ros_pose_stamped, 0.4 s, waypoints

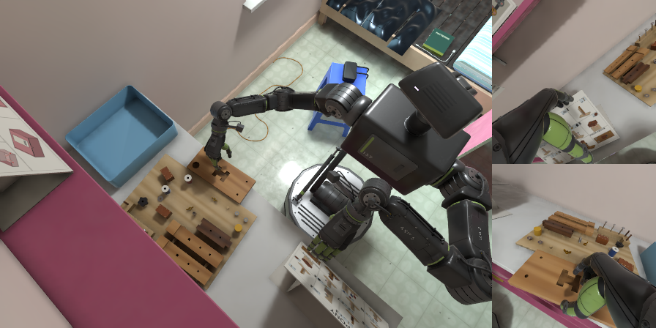R 392 -462 76, -2 36 -93, 99 10 2, 37, tips 15 11 124, 15 82 125, 6 44 74, -10 41 66, -21 39 59. L 427 -4 352, 0 0 -100, -100 0 0, 96, tips 15 12 123, 21 -106 124, 4 -106 125, -13 -107 122, -28 -104 102. Base. Camera 681 -89 1261, -27 -24 -93, -67 74 1
right_pose: {position: {x: 0.3917, y: -0.4621, z: 0.0759}, orientation: {x: -0.657, y: -0.730, z: -0.131, w: 0.131}}
right_gripper: {position: 0.0367}
right_thumb: {thumb_x: 0.0154, thumb_y: 0.0111, thumb_z: 0.1241}
right_index: {index_x: 0.0151, index_y: 0.0820, index_z: 0.1255}
right_middle: {middle_x: 0.0060, middle_y: 0.0436, middle_z: 0.0743}
right_ring: {ring_x: -0.0098, ring_y: 0.0406, ring_z: 0.0656}
right_little: {little_x: -0.0211, little_y: 0.0394, little_z: 0.0591}
left_pose: {position: {x: 0.4267, y: -0.0036, z: 0.3519}, orientation: {x: 0.707, y: -0.707, z: -0.001, w: 0.000}}
left_gripper: {position: 0.0960}
left_thumb: {thumb_x: 0.0151, thumb_y: 0.0120, thumb_z: 0.1231}
left_index: {index_x: 0.0211, index_y: -0.1057, index_z: 0.1242}
left_middle: {middle_x: 0.0040, middle_y: -0.1062, middle_z: 0.1253}
left_ring: {ring_x: -0.0125, ring_y: -0.1069, ring_z: 0.1216}
left_little: {little_x: -0.0281, little_y: -0.1044, little_z: 0.1022}
base: {forward: 0.0000, left: 0.0000, turn_left: 0.000}

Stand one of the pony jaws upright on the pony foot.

right_pose: {position: {x: 0.3922, y: -0.4619, z: 0.0785}, orientation: {x: -0.657, y: -0.731, z: -0.132, w: 0.132}}
right_gripper: {position: 0.0371}
right_thumb: {thumb_x: 0.0154, thumb_y: 0.0111, thumb_z: 0.1240}
right_index: {index_x: 0.0158, index_y: 0.0823, index_z: 0.1255}
right_middle: {middle_x: 0.0060, middle_y: 0.0436, middle_z: 0.0744}
right_little: {little_x: -0.0212, little_y: 0.0386, little_z: 0.0598}
